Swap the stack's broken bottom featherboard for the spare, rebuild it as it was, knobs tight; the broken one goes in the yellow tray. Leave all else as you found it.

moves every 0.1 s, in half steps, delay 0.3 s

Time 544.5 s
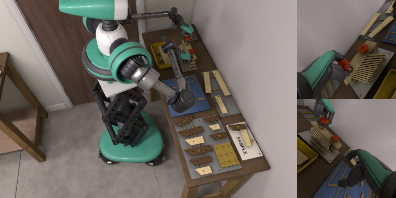C554 R540761503500600501591500541080t515499624i524594625m507595626r490540566l478539559e530728408 L553766563500600500402500518001t515461623i523443625m506446624r490457556l478458551e447729582

L499496489t500500501i501500500
L497496470t500501500i500499499m500499500
L490498443t500501499i500498499m500498500
L503500451499500502500t500502500i499498500m500498500
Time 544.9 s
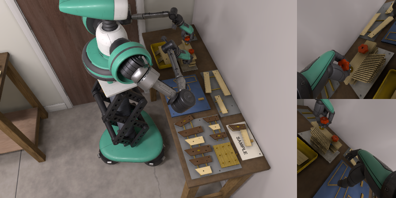C554 R540761503500600501591500541080t515499624i524594625m507595626r490540566l478539559e530728408 L553766563500600500402500518002t515461623i523443625m506446623r490457556l478458551e447730582

L536498518t500503500i500497500m500497500
L539498571t500510501i500491501m500489501r500502504l500501503
L506500596t500516501i500486500m500483501r500501503
L466502571501498498500t495517501r500502507l501502506
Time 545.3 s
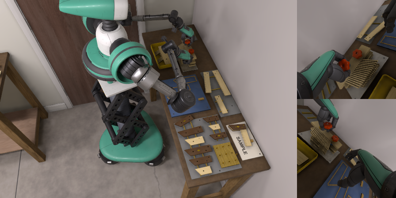C554 R540761503500600501591500541080t515499624i524594625m507595626r490540566l478539559e530728408 L554766556500600500401500517006t515463623i523441625m506444624r490457556l478458551e448731580

L439502515t486523503i500492500r500500504
L450506445t487515502m500497501r500500504l500500503e464510508
L493500406500500500500t497503501r500500502l500500502e511512485
L535498433t499497500m500499500r500500502l500500502e543506476
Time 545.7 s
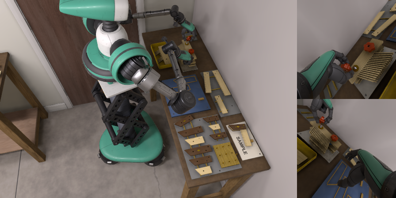C554 R540761502500600501591500541080t515499624i524594625m507595626r490540566l478539559e530728408 L553765568500600500401500516034t520476623i523428625m506427625r490459561l478460555e448728582

L560498504l501501502
L545500570500498500500r500501501
L503500599500498500500r500501501
L460500567r500501501
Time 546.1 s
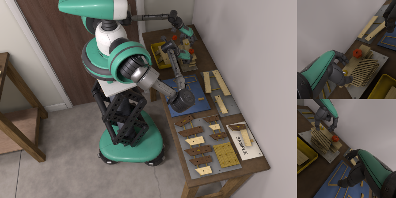C554 R539761503500600501591500541080t515499624i524594625m507595626r490540566l478539559e530728408 L554766556500600500401500516043t514483624i524425625m506426625r490459564l478461558e448730581

L438498489
L456498426
L497498401500498500500
L538500437
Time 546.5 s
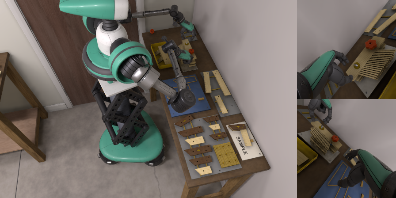C554 R540761504500600501591500541080t515499624i524594625m507595626r490540566l478539559e530728408 L553766570500600500401500515041t515481624i524425625m506425625r490460565l479461559e448728583

L559502512
L544502574
L501500599500498500500
L462498563
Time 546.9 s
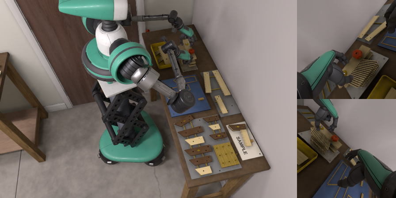C554 R540761503500600501591500541080t515499624i524594625m507595626r490540566l478539559e530728408 L554766555500600500401500514042t515481624i524425625m506425625r490460566l479461559e448731580

L439498487
L458498426
L499500401
L538500438500498500500
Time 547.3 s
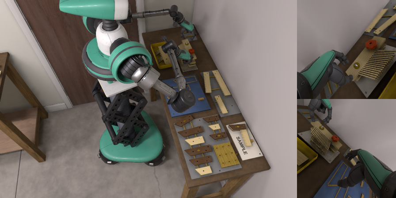C554 R540761504500600501591500541080t515499624i524594625m507595626r490540566l478539559e530728408 L553766570500600500401500513042t515481624i524425625m506425625r490460566l479461559e447728582

L559500514
L542500574
L499498598e489478524
L462498563e457486531
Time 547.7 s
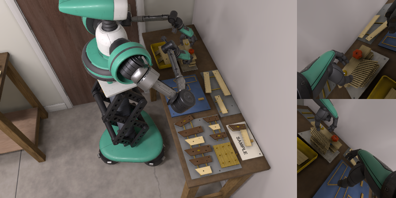C554 R540761503500600501591500541080t515499624i524594625m507595626r490540566l478539559e530728408 L554766555500600500401500513042t515481624i524425625m506425625r490460566l479461559e448732580

L441498488500498500500
L458500424
L499500401
L538500438
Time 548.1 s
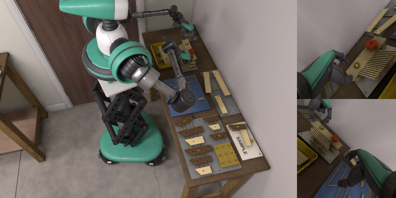C554 R540761504500600501591500541080t515499624i524594625m507595626r490540566l478539559e530728408 L552766570500600500401500512042t515481624i524425625m506425625r490460566l479461559e447728583

L560500514500498500500
L542500574
L497500597
L460498563
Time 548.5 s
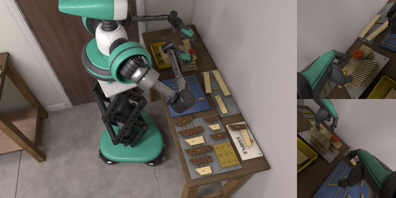C554 R540761503500600501591500541080t515499624i524594625m507595626r490540566l478539559e530728408 L554766556500600500401500512042t515481624i524425625m506425625r490460566l479461559e448731580

L440500486
L460498425500498500500
L503500403
L540500439
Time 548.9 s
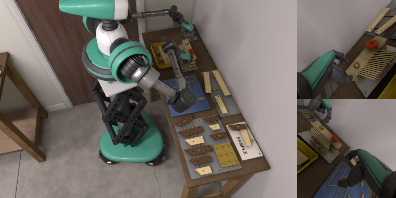C554 R540761504500600501591500541080t515499624i524594625m507595626r490540566l478539559e530727408 L552766570500600500401500511042t515481624i524425625m506425625r490460566l479461559e447728582

L559500514
L540500575
L497500599
L458498560501498498500
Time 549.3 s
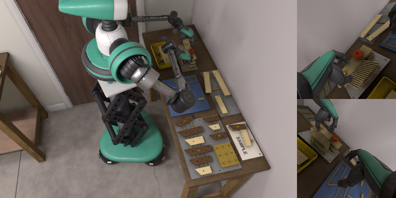C554 R540761503500600501591500541080t515499624i524594625m507595626r490540566l478539559e530728408 L554766555500600500400500510042t515481624i524425625m506425625r490460566l479461559e448732580

L440498486
L460498425e474510502
L503500401e520512481
L542500440499498502500e550506474
